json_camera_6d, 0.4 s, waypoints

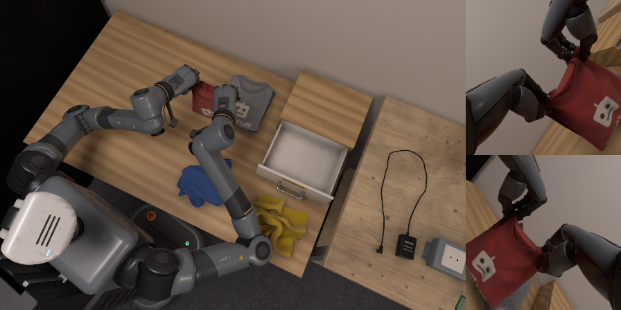R -17 -184 1058, 22 -16 96, -6 -99 -15, 4, tips 15 32 124, 24 53 126, 6 53 127, -13 48 121. L -127 -238 1076, 17 -17 97, -69 68 24, 2, tips 17 -32 124, 24 -51 125, 6 -51 126, -13 -48 121. Base. Camera 1196, 0 -30 -95
{"right": {"position": [-0.017, -0.184, 1.058], "rotation": [-0.974, 0.020, 0.224, -0.056, -0.987, -0.154], "gripper": 0.004, "thumb": [0.015, 0.032, 0.124], "index": [0.024, 0.053, 0.126], "middle": [0.006, 0.053, 0.127], "ring": [-0.013, 0.048, 0.121]}, "left": {"position": [-0.127, -0.238, 1.076], "rotation": [0.701, 0.713, 0.006, -0.693, 0.679, 0.241], "gripper": 0.002, "thumb": [0.017, -0.032, 0.124], "index": [0.024, -0.051, 0.125], "middle": [0.006, -0.051, 0.126], "ring": [-0.013, -0.048, 0.121]}, "base": [0.000, 0.000, 0.000]}

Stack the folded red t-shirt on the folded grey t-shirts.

{"right": {"position": [0.060, -0.166, 1.057], "rotation": [-0.975, 0.038, 0.217, -0.074, -0.985, -0.157], "gripper": 0.000, "thumb": [0.020, 0.064, 0.111], "index": [0.022, 0.033, 0.117], "middle": [0.006, 0.039, 0.119], "ring": [-0.012, 0.048, 0.121]}, "left": {"position": [-0.052, -0.219, 1.075], "rotation": [0.711, 0.703, 0.004, -0.682, 0.688, 0.247], "gripper": 0.000, "thumb": [0.021, -0.064, 0.111], "index": [0.022, -0.031, 0.116], "middle": [0.006, -0.039, 0.120], "ring": [-0.013, -0.048, 0.121]}, "base": [0.000, 0.000, 0.000]}
